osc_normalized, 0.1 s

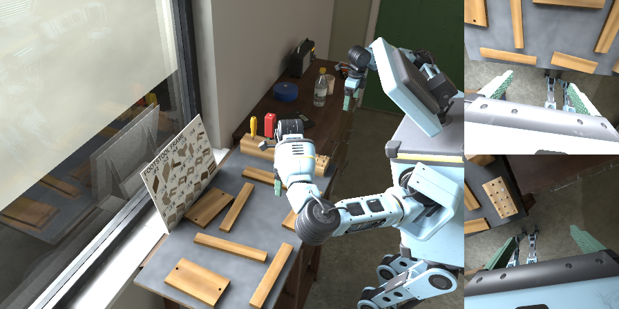R 422 -302 1138, 1 0 -100, 1 -100 0, 110. L 420 299 1142, 0 1 -100, 1 -100 -1, 110. Base. Camera -10 1235 2078, 44 -64 -62, -84 -54 -4

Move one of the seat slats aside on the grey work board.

[-0.006, -0.002, -0.001, 0.000, 0.006, -0.008, -1.00, 0.000, 0.000, 0.000, 0.000, 0.000, 0.000, -1.00, 0.000, 0.000, 0.000]
